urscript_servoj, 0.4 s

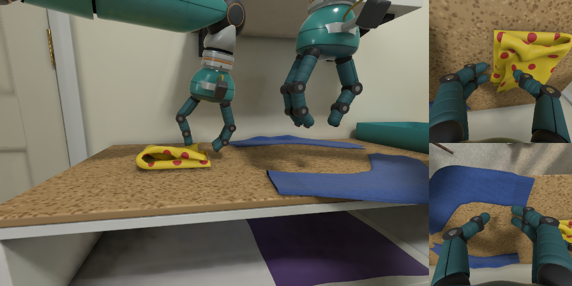R joints 114 82 -64 119 104 -95 -26, 455 -222 881, 0 0 -100, -2 100 0, 36, tips 0 -27 146, 12 26 146, -12 26 147. L joints 126 23 -77 66 82 -96 -21, 587 -49 822, 16 17 -97, -2 99 17, 44, tips 0 31 146, 12 -30 147, -12 -30 147. Torso joints 321. Base. Camera 180 -14 897, 97 -14 -19, -15 -99 0
servoj([1.9938, 1.4263, -1.1243, 2.0719, 1.8164, -1.6624, -0.4562]) # right
rq_move(182) # right
set_thumb([0.000, -0.027, 0.146]) # right
set_index([0.012, 0.026, 0.146]) # right
set_middle([-0.012, 0.026, 0.147]) # right
servoj([2.1909, 0.4032, -1.3504, 1.1457, 1.4354, -1.6754, -0.3615]) # left
rq_move(167) # left
set_thumb([0.000, 0.031, 0.146]) # left
set_index([0.012, -0.030, 0.147]) # left
set_middle([-0.012, -0.030, 0.147]) # left
set_torso([0.321])
set_base([0.000, 0.000, 0.0000])

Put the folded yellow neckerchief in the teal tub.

rq_move(181) # right
set_index([0.012, 0.026, 0.147]) # right
set_middle([-0.012, 0.027, 0.147]) # right
servoj([2.1907, 0.5435, -1.2966, 1.3979, 1.4022, -1.6286, -0.2437]) # left
rq_move(165) # left
set_thumb([0.000, 0.032, 0.146]) # left
set_middle([-0.012, -0.031, 0.147]) # left
